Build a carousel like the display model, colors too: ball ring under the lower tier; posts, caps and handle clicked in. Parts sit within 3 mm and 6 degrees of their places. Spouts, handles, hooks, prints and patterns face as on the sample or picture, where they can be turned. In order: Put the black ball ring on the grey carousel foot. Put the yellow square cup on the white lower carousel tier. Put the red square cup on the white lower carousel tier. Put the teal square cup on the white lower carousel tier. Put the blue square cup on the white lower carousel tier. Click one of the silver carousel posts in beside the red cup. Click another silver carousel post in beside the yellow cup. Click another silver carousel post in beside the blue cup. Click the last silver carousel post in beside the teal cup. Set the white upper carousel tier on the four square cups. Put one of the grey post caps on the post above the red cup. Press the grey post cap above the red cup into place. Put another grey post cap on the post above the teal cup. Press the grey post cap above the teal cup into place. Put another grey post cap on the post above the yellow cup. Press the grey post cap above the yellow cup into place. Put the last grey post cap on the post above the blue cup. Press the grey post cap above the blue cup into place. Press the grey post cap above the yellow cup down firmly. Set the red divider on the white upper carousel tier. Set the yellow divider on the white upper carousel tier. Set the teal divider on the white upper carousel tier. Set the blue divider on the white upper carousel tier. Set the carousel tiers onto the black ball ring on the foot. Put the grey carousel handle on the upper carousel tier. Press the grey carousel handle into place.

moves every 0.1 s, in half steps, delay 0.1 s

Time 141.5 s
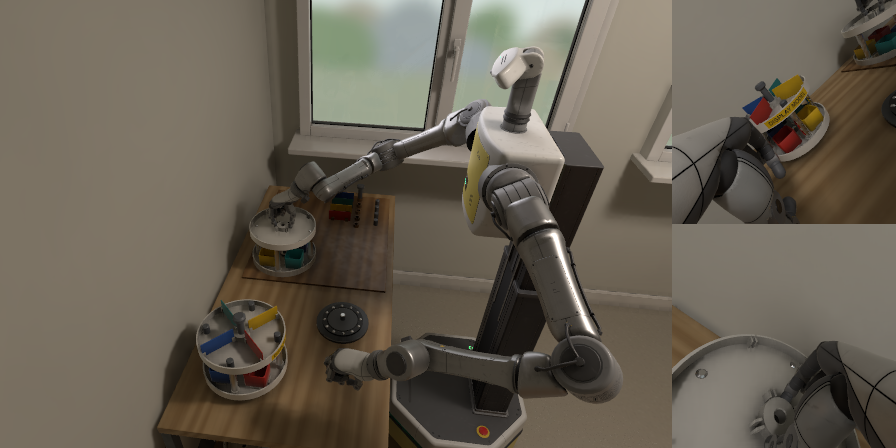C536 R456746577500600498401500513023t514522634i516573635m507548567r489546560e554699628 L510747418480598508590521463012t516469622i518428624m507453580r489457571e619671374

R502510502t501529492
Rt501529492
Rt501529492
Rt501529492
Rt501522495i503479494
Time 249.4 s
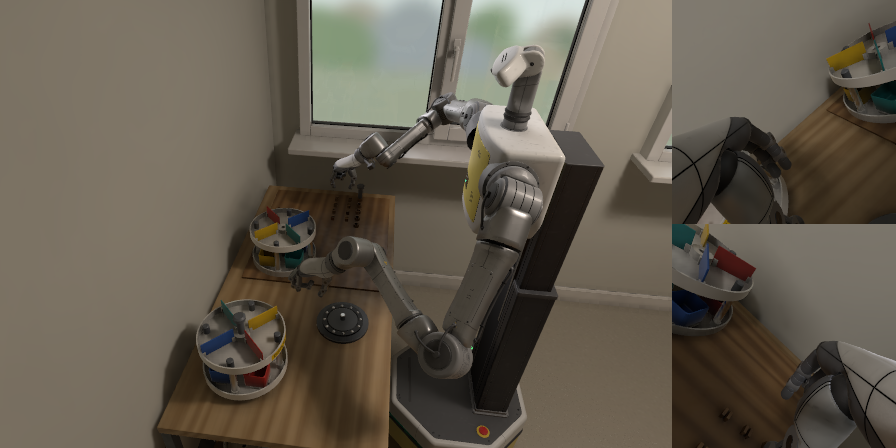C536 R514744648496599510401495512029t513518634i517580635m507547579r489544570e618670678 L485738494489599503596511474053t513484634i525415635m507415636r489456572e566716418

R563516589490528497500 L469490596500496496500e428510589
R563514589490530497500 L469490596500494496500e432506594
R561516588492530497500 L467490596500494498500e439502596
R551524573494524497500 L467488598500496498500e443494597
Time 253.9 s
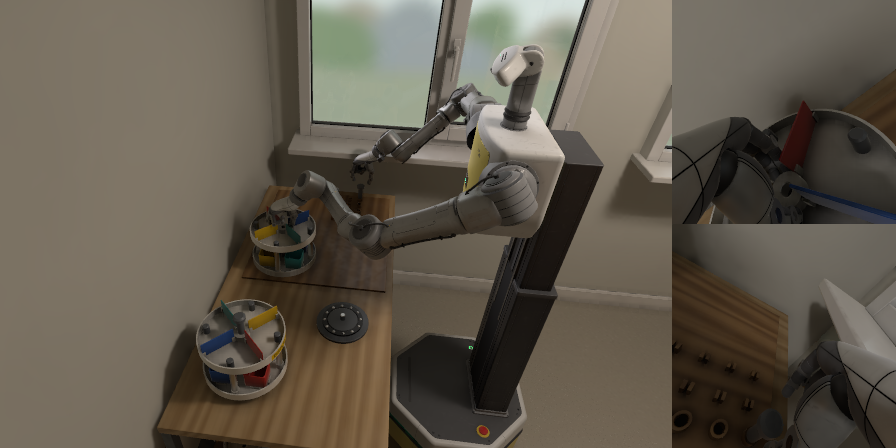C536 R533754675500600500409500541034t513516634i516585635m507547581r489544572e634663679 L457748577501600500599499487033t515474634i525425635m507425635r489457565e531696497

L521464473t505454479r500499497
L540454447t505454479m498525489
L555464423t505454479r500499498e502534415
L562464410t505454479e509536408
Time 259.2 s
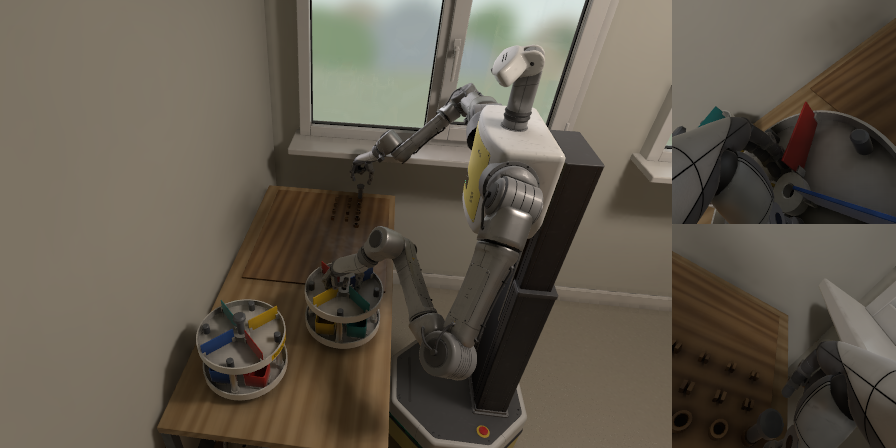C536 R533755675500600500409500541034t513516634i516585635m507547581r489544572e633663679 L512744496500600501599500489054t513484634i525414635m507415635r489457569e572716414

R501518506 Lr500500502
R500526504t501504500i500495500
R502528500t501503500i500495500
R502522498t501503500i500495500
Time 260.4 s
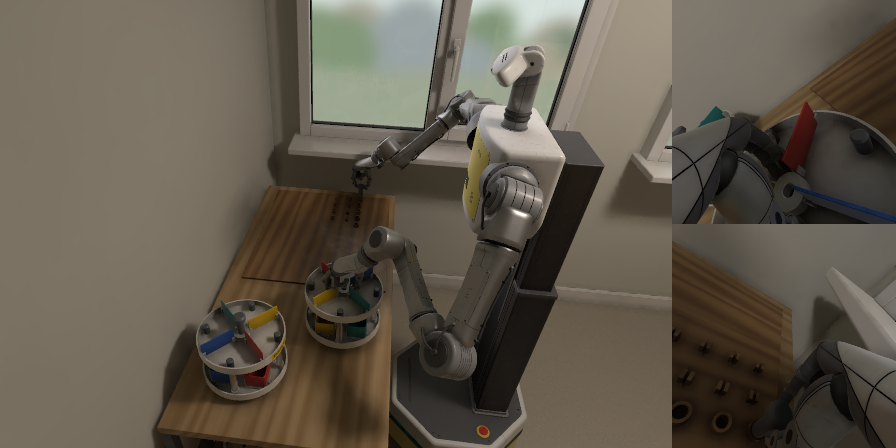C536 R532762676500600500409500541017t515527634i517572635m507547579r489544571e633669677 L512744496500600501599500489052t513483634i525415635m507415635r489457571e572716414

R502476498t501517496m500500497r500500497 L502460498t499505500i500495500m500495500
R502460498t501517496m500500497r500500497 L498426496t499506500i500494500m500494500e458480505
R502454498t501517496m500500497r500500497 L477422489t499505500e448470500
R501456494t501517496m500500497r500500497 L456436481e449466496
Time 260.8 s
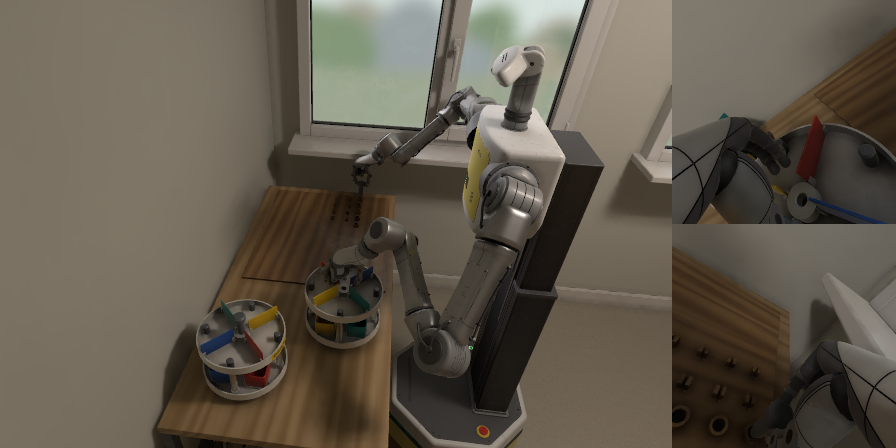C536 R533756676500600500409500541016t515528634i516572635m507548575r489544567e633663679 L510732495500600501599500489063t512489634i525409635m507409635r489457571e565712414

R498458468500496500500t501517496m500500497r500501497 L463454478500502500500e466468488
R495458438500494500500t501517496m500500497r500501497 L483466472500504500500
R492462412500492500500t501516496m500500497r500501497 L488478445500512500500
R492470396500490500500t501516495i503483495m500500497r500501497 L482488416500518500500
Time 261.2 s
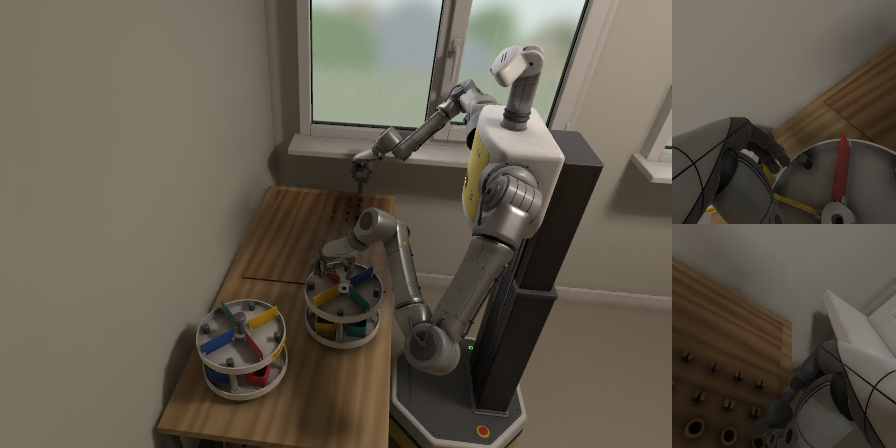C536 R531748664500600500407500537016t515528634i516572635m507548571r489545563e632660679 L504724488501600501599499484065t512490634i525409635m507409635r489457571e562705407

R491474390500488500500t500516495m500500497 L480494402500520502500
R489474391500488500500t500516496m500501498r500501498 L479496402500520502500
R490474392500488500500t500516496r500501499e465538494 L477496404500520502500
R490476392498488498500t500516496m500501499e457542491 L477494404500520500500
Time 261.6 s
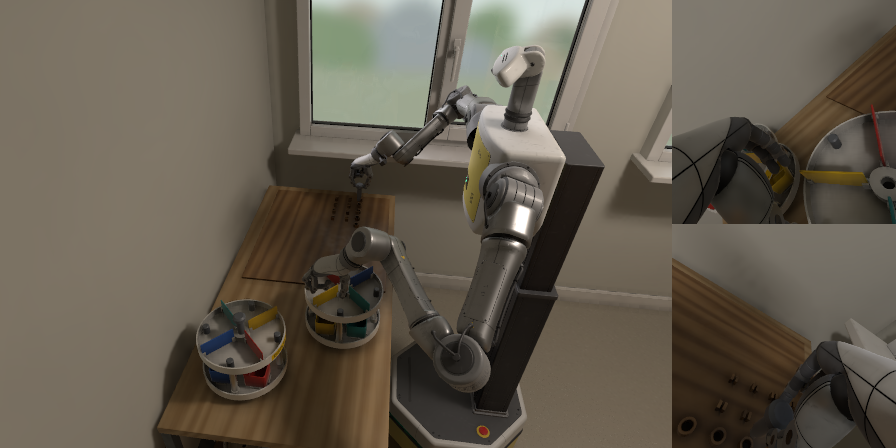C536 R529743641499600500404499529016t515528634i517572635m507548568r489546560e627667678 L499723468500600500595500469065t512490634i525409635m507409635r489457571e574691389

R490476392498488498500t500517496e450550486 L479494404500520500500
R490474392500488500500t500517496e446556482 L479494404500520502500
R490474394500488500500t500517496e439560475 L479498404500520502500
R490474394500488500500t500517496e432560470 L479504410500520500500
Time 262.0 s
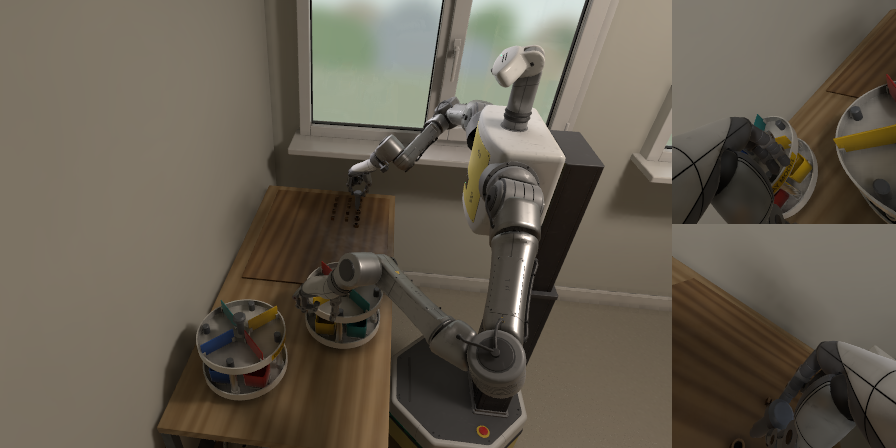C536 R526738618500600500402500521017t515528634i517572635m507549568r489546560e615679675 L494723448500600500589500455065t512490634i525409635m507409635r489457571e583673378

R490474392498488500500t500516496e427560464 L484508431500514500500
R490476394498488500500t500516496e422560457 L491510457500508502500
R490476394500490500500t500517496e416558449 L498506480
R490474394500490500500t500517496e408554440 L501502494498502500500
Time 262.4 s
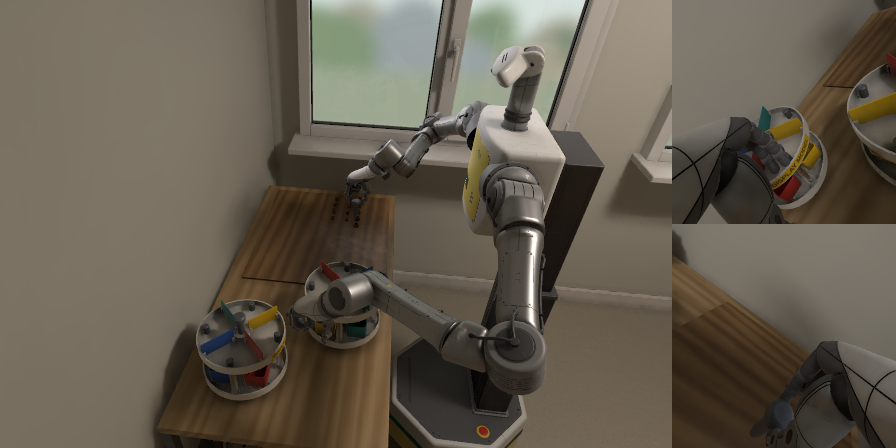C536 R523733595500600500401500513017t515528634i517572635m507549568r489546560e599692666 L491725437500600501586501448065t512490634i525409635m507409635r489457571e586665375

R492474394500488498500t500517496e408548434
R492476394500488498500t499516496e409542430
R490474394498488500500t499516496e411534424
R490474394498488500500t499517496e412528420
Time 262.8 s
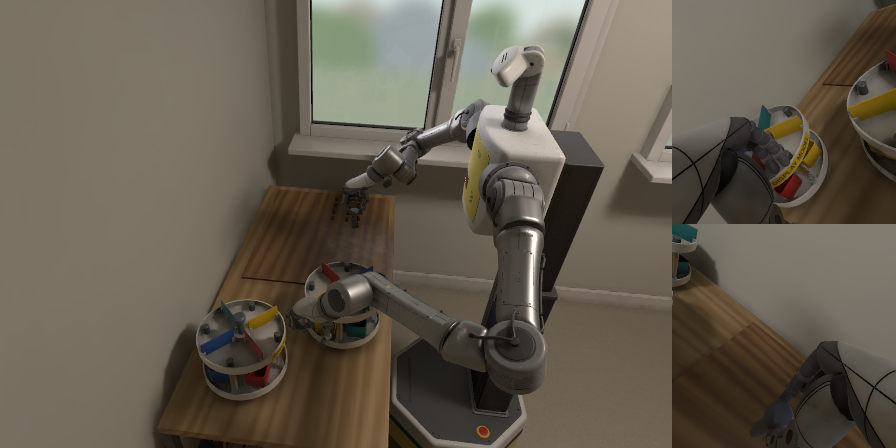C536 R520727572500600500400500505017t515528634i517572635m507549568r489546560e579701650 L491725437500600500585500448065t512490634i525409635m507409635r489457571e586665375

R490474396498488500500t499517496e415522413
R490476396500488500500t499517496e419514409
R492476396500488500500t499517495e425508406
R492474396498488500500t499517495e433502405
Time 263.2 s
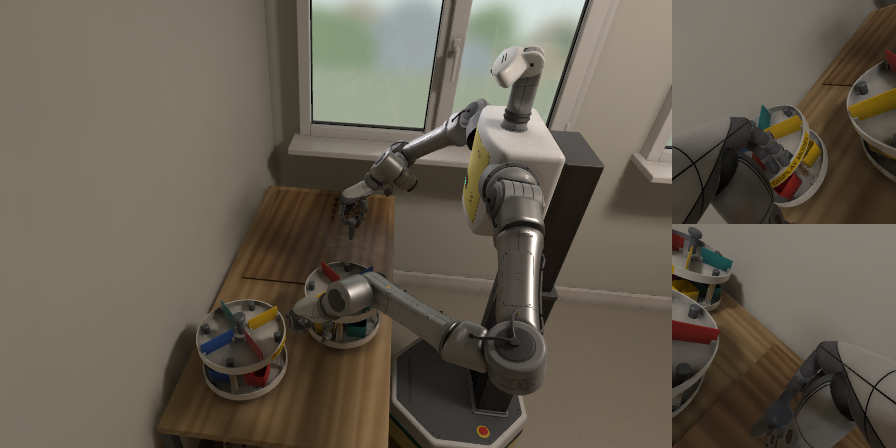C536 R518722550500600500400500496016t515528634i517572635m507549568r489546560e562705631 L491725437500600500585500448065t512490634i525409635m507409635r489457571e586665375

R492474396498490500500t499517495e437496405
R490474396498490500500t499516496e441490404
R490476396498488500500t499516496
R490476396498488500500t499516496
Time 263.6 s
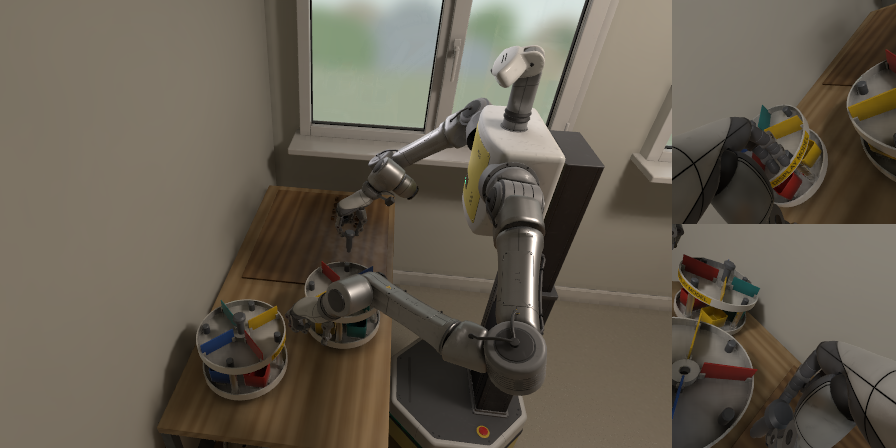C536 R515717527501600500401501488016t515528634i517572635m507549568r489546560e549704610 L491725437500600500585500448065t512490634i525409635m507409635r489457571e586665375

R492474396498488500500t499516496
R492476396498488502500t499516496e452458415
R490486396498488502500t499516496e440428433
R491500404498490500500t499516496e439412447
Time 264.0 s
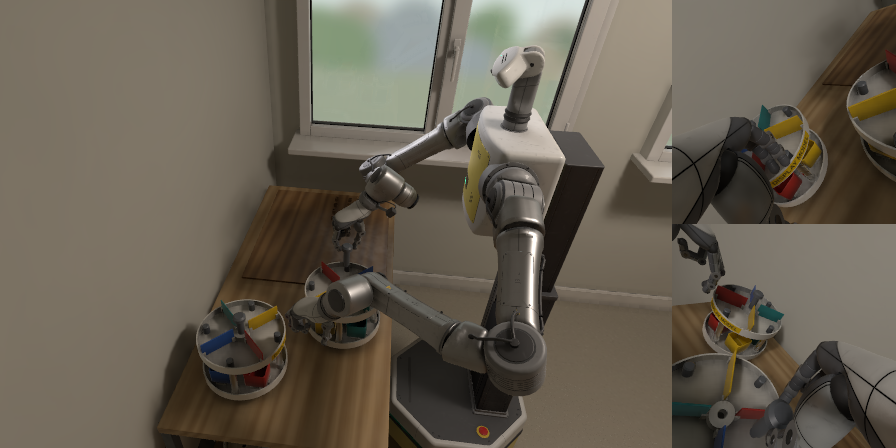C536 R513714504500600500402500479016t515528634i517572635m507549568r489546560e538695592 L491725437500600500585500448065t512490634i525409635m507409635r489457571e586665375

R495528442498494500500t499516496e459430479
R500550482t499516496e479458507
R501544506t499516496e492484517
R501526508t499516496
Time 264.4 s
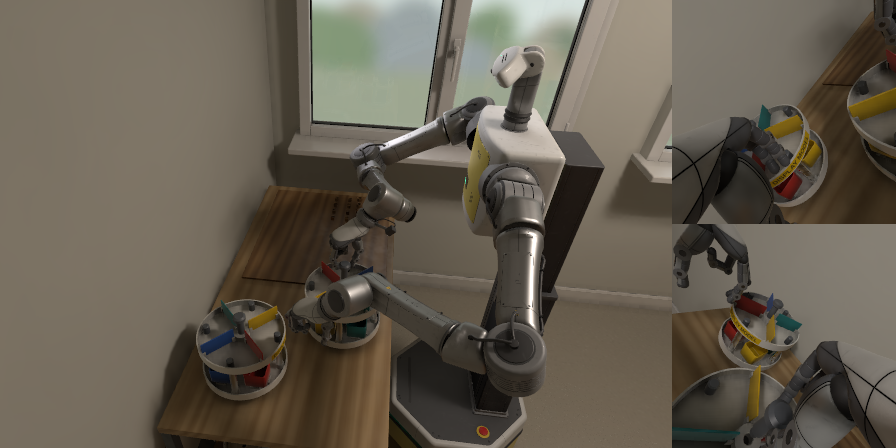C536 R512722496500600500403500476016t515528634i517572635m507549568r489546560e532685590 L491725437500600500585500448065t512490634i525409635m507409635r489457571e586665375

R501510506t499516496
Rt499516496
Rt499516496
R502498502t498516496
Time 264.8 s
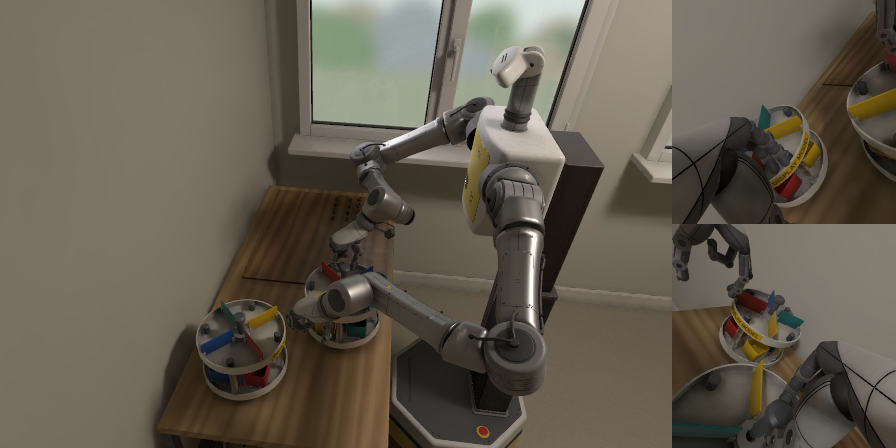C536 R512723496500600500403500476016t515528634i517572635m507549568r489546560e532685591 L491725437500600500585500448065t512490634i525409635m507409635r489457571e586665375

Rt498516496
Rt498516496
R502498504t498516496 L503498506
R503498506t498516496 L503498508
Rt498516496
Rt498517496
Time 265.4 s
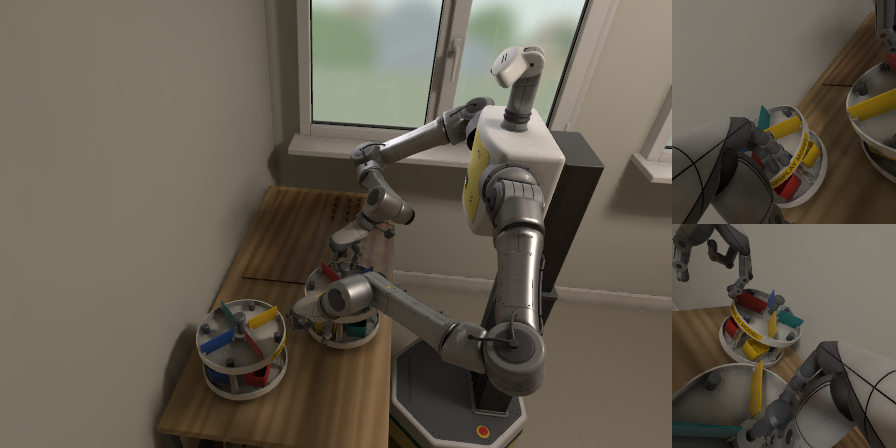C536 R512723497500600500403500476017t515528634i517572635m507549568r489546560e533685592 L491725438500600500585500448065t512490634i525409635m507409635r489457571e585666376

Rt498517495
Rt498517495
R502500502t498517495
R504506502502500502500t498516496
R506512499t498516496
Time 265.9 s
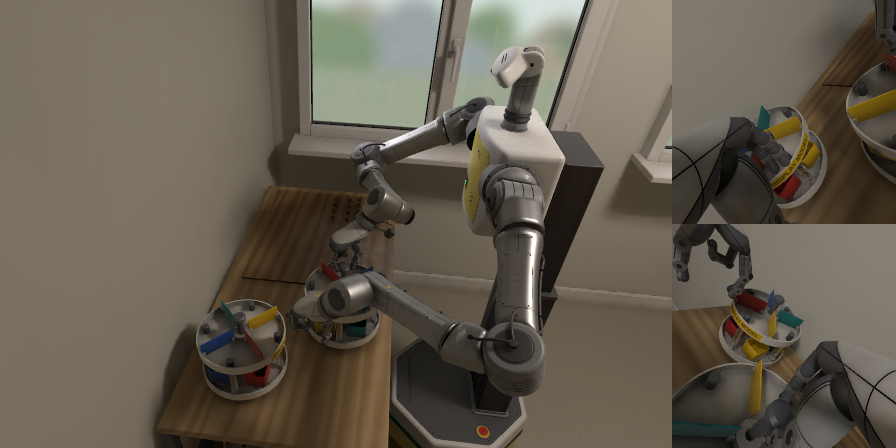C536 R512723497500600500403500476016t515528634i517572635m507549568r489546560e533686591 L491725438500600500585500448065t512490634i525409635m507409635r489457571e585666376

R504516500502500502500t498516496
R502518502t498516496
R502516502t498516496
R502512502t498516496
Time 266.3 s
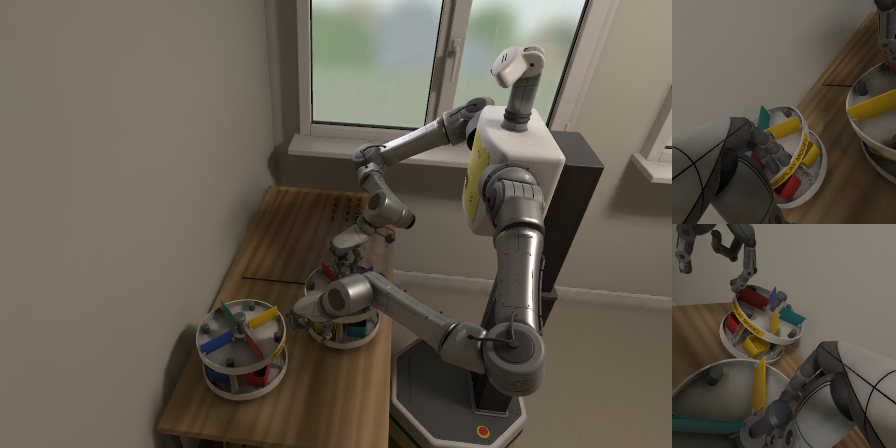C536 R512727496499600501403500476017t515528634i517572635m507549568r489546560e534687591 L491725437500600500585500448065t512490634i525409635m507409635r489457571e585666376

R502506502t498516496
Rt498516496
Rt498516496
Rt498516496
Rt498512497i502488497
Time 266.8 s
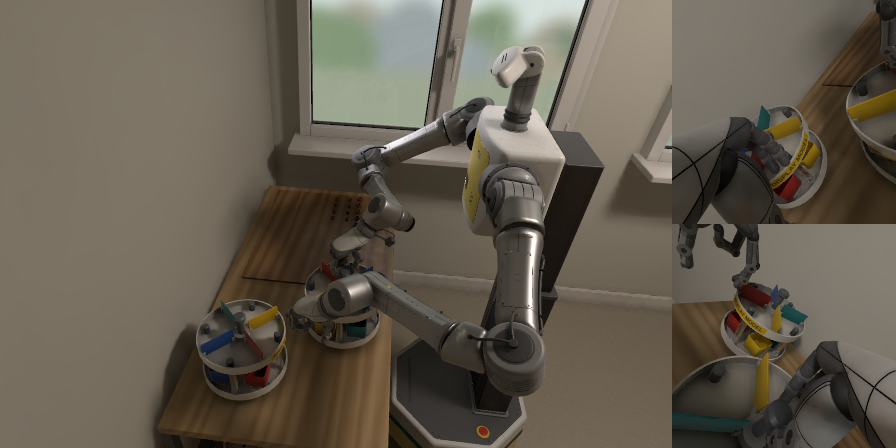C536 R512729496499600501403500476017t515528634i517572635m507549568r489546560e534688591 L491725438500600500585500448065t512490634i525409635m507409635r489457571e585666376

Rt499503499i500497499
R502496502t500499500i500501500
hold
Rt500499500i500501500
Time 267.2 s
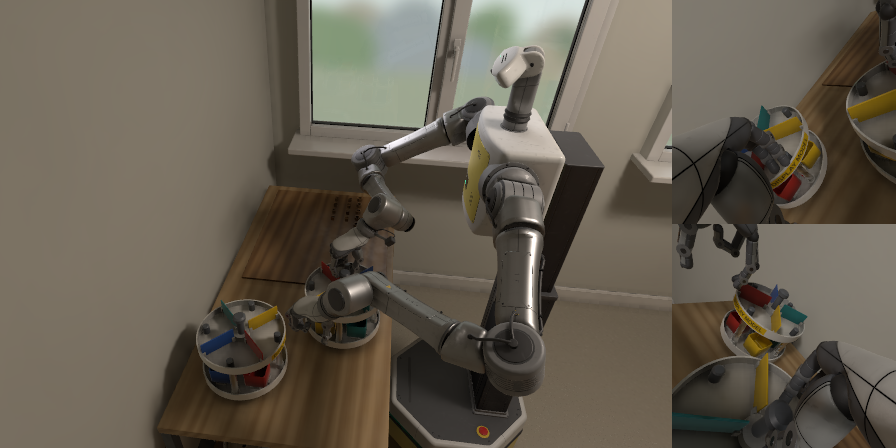C536 R512728496499600501403500476019t515526634i517573635m507549568r489546560e534688591 L491725438500600500585500448065t512490634i525409635m507409635r489457571e585666376

hold
R502492502t499497500i500503500
R502470504498500498500
R509454505i500503500m500500501r500499501e488478503
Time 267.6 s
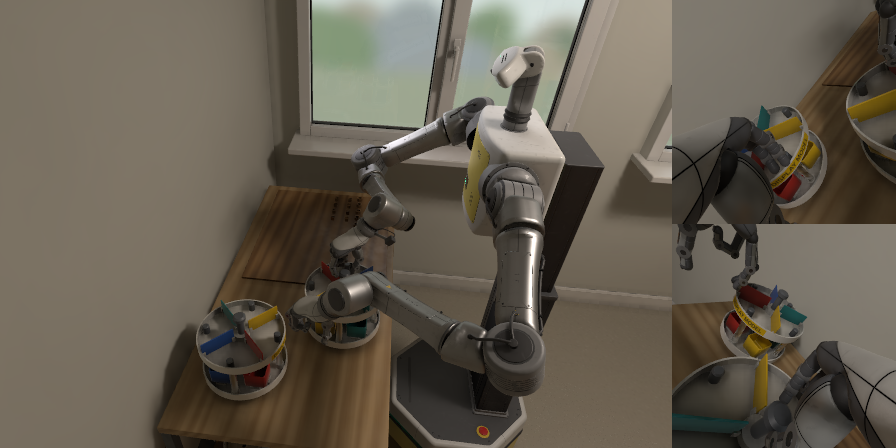C536 R512726496500600501403500476023t514524634i516576635m507549568r489546560e533687591 L491725438500600500585500448065t512490634i525409635m507409635r489457571e585666376

R531470510i500502500m500499506r500498505
R548494513m500498508r500499506
R537502510i500501500m500498508r500499507
Rm500500506r500499506
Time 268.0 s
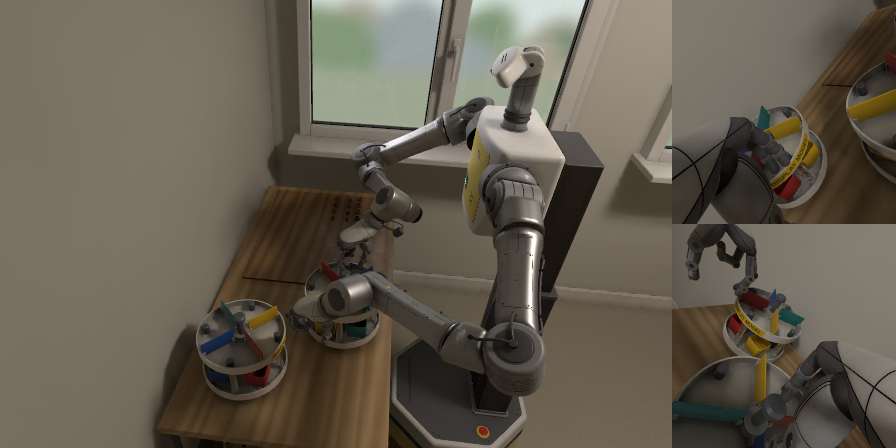C536 R519723498500600500403500476024t514523634i516578635m507547575r489545566e534687592 L491725438500600500585500448065t512490634i525409635m507409635r489457571e585666376

Rm500500504r500499505
Rm500500503
hold
hold
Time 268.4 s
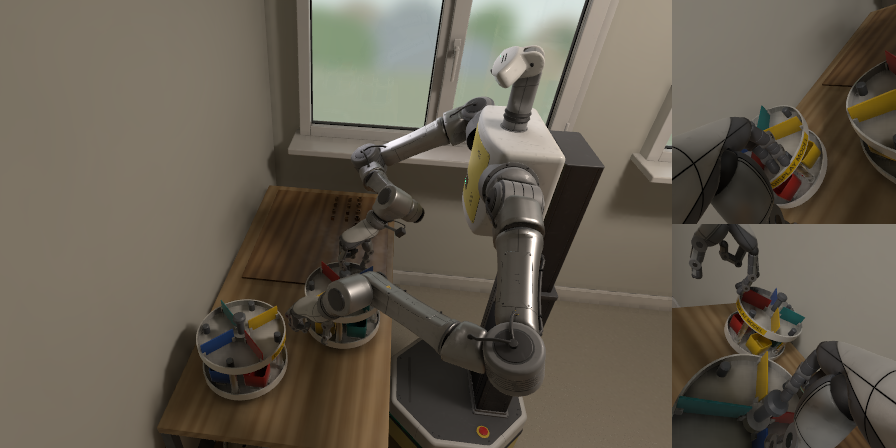C536 R519723498500600500403500476024t514523634i516578635m507547580r489544571e534687592 L491725437500600500585500448065t512490634i525409635m507409635r489457571e585666376

R502504502
R502514502
R502522504
R503528506
R501534508i500501501
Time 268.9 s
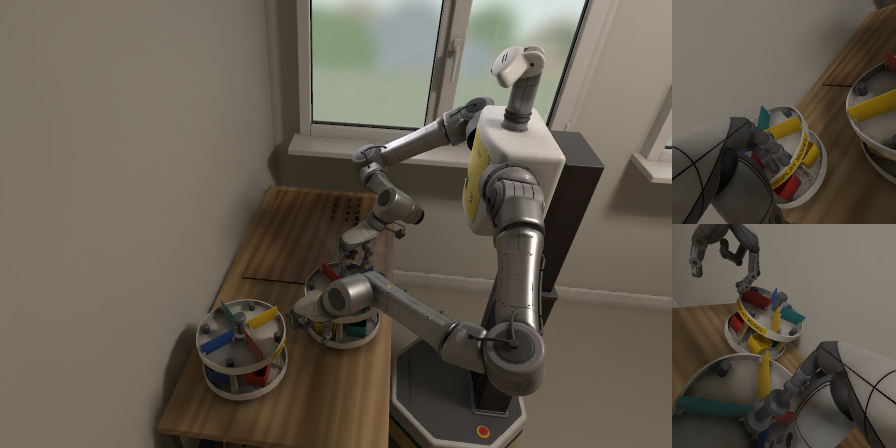C536 R519724498499600500403499476023t514523634i516577634m507547580r489544571e534688592 L491725438500600500585500448065t512490634i525409635m507409635r489457571e585666376

R501540508
R501542508i499503502
R503544508503500492500
R503546508i499504502
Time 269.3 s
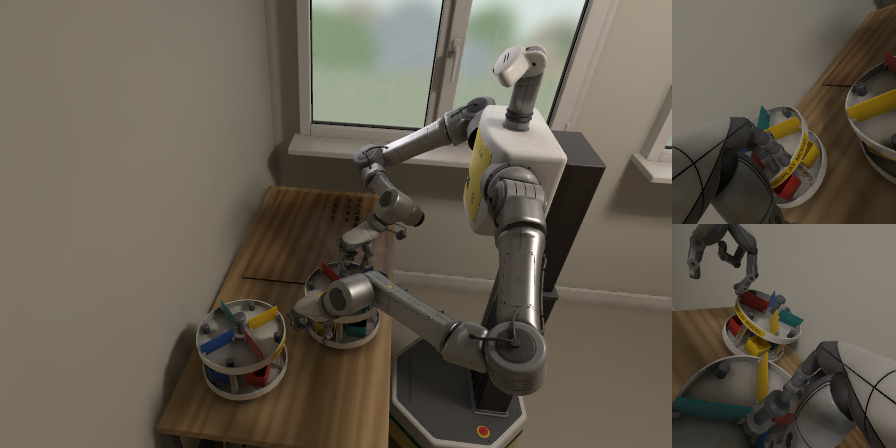C536 R518725498496600498403495476023t514523634i516576634m507547580r489544571e535689593 L491725438500600500585500448065t512490634i525409635m507409635r489457571e585666376

Ri500505503
hold
Ri500506503
Rt500499500i499509503
R505530507t499495500i499514503e500500498
